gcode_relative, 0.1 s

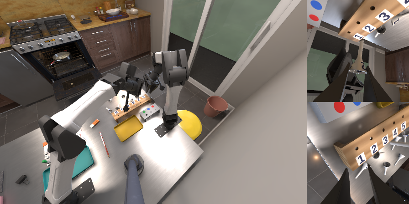R 309 -322 93, 16 55 -82, 13 81 57, 34. L 301 -232 149, 32 -62 -72, 91 41 6, 28. Camera -102 -45 637, 47 -37 -80, -61 -79 0

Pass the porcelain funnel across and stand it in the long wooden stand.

T1 G91 G1 X-0.7 Y-2.7 Z-1.5 A-0.2 B-0.5 C0.1 S33.3
T2 G91 G1 X-1.2 Y-1.0 Z-4.5 A0.3 B0.5 C-0.1 S25.0
